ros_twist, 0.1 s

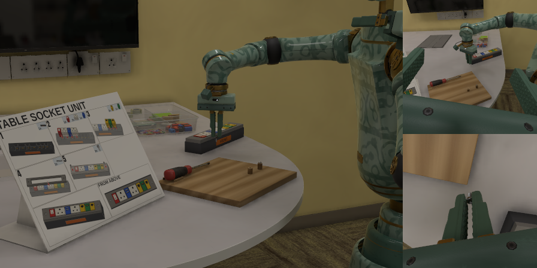R 556 -178 97, 0 1 -100, 99 -17 0, 8. L 221 307 445, 53 -85 -7, -82 -49 -30, 110. Base. Camera 608 1715 545, 0 -97 -23, -100 0 0

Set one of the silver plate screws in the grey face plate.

right_twist: {linear: {x: 0.105, y: -0.193, z: 0.003}, angular: {x: 0.02, y: -0.02, z: -0.25}}
right_gripper: {position: 0.000}
left_twist: {linear: {x: 0.000, y: 0.000, z: 0.000}, angular: {x: 0.00, y: 0.00, z: 0.00}}
left_gripper: {position: 0.110}
cmd_vel: {linear: {x: 0.000, y: 0.000}, angular: {z: 0.00}}
